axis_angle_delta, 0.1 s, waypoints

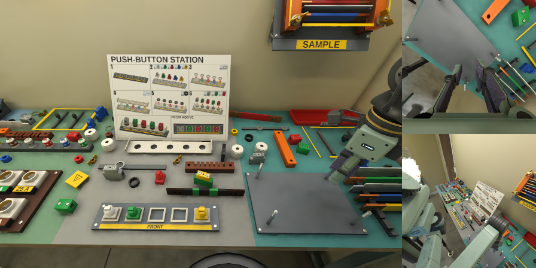R 583 -182 127, 0 1 -100, 90 -44 -1, 30. Base. Camera 232 31 484, 67 27 -69, 38 -93 0

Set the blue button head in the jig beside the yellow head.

position: 0.8 -0.7 0.0; rotation: 0.02 0.06 1.00 0.3; gripper: 3.3
base: 0.0 -0.1 0.0
